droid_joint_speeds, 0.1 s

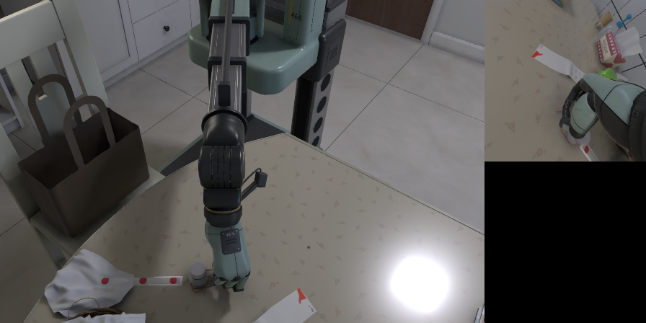R joints -37 91 140 140 1 -62 -24, 649 465 15, 6 -24 -97, 54 83 -17, 0, tips 17 40 106, 20 51 108, 7 44 64, -10 42 57. Torso joints 468. Camera 964 743 759, -55 -42 -72, -61 79 1

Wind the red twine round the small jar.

[0.07, 0.02, -0.021, -0.022, 0.25, -0.18, -1.02, 1.00, 0.000, 0.000, 0.000, 0.000, 0.000, 0.000, 0.000, 0.000, 0.000, 0.000, 0.000, 0.000, 0.000]
